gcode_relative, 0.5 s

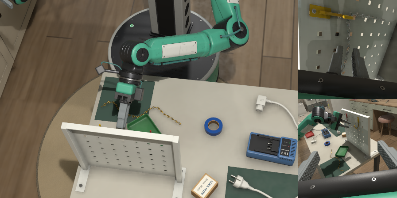R 664 -237 1216, 32 93 -19, 95 -32 1, 110. L 812 214 1060, 82 5 -57, -56 -10 -82, 18. Camera 1369 627 2332, -45 -25 -86, -35 93 -9

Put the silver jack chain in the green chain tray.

T1 G91 G1 X0.0 Y-0.1 Z0.0
T2 G91 G1 X26.3 Y3.0 Z-19.9
